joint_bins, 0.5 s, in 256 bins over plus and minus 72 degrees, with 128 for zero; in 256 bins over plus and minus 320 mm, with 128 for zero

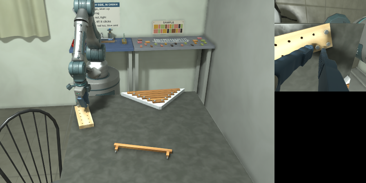R joints 32 26 114 3 53 -83, 396 -216 815, -19 16 -97, -74 63 25, 19. Torso joints 51. Base. Camera 1701 -596 1584, -78 43 -46, 48 88 0

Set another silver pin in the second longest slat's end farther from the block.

128 131 129 128 124 128 55 128 128 128 128
